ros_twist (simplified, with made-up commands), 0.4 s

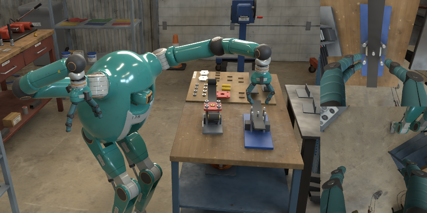R 269 -459 232, 0 0 -100, 0 100 0, 126, tips 0 -75 146, 12 74 147, -12 74 147. L 659 251 163, -1 2 -100, 86 51 0, 51, tips 0 34 145, 12 -34 146, -12 -33 146. Base. Camera 1372 -1275 886, -60 69 -41, 77 64 -4

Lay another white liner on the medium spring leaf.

right_twist: {linear: {x: 0.000, y: 0.000, z: 0.000}, angular: {x: 0.00, y: 0.00, z: 0.00}}
right_gripper: {position: 0.126}
right_thumb: {thumb_x: 0.000, thumb_y: 0.000, thumb_z: 0.000}
right_index: {index_x: 0.000, index_y: 0.000, index_z: 0.000}
right_middle: {middle_x: 0.000, middle_y: 0.000, middle_z: 0.000}
left_twist: {linear: {x: 0.000, y: 0.000, z: 0.000}, angular: {x: 0.00, y: 0.00, z: 0.00}}
left_gripper: {position: 0.051}
left_thumb: {thumb_x: 0.000, thumb_y: 0.000, thumb_z: 0.000}
left_index: {index_x: 0.000, index_y: 0.000, index_z: 0.000}
left_middle: {middle_x: 0.000, middle_y: 0.000, middle_z: 0.000}
cmd_vel: {linear: {x: 0.000, y: 0.000}, angular: {z: 0.120}}
